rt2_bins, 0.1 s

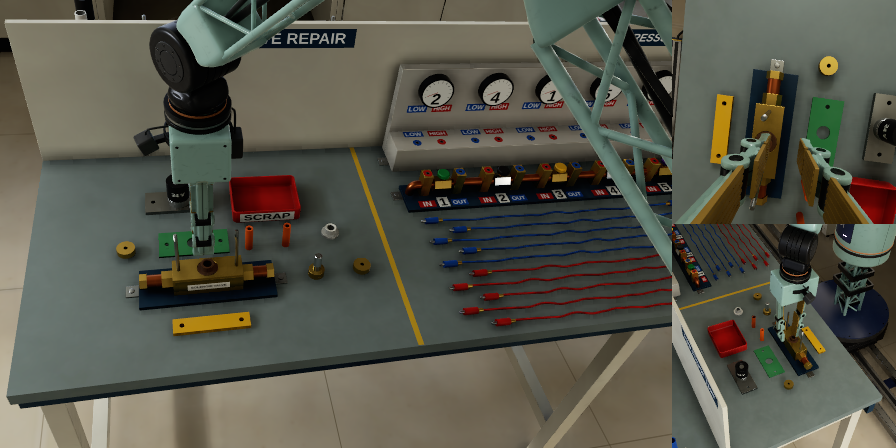R 729 541 107, 2 1 -100, 100 -1 2, 38. Camera 5 567 876, 66 -23 -71, -21 -97 12

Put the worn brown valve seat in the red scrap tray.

0 123 127 121 128 128 128 200
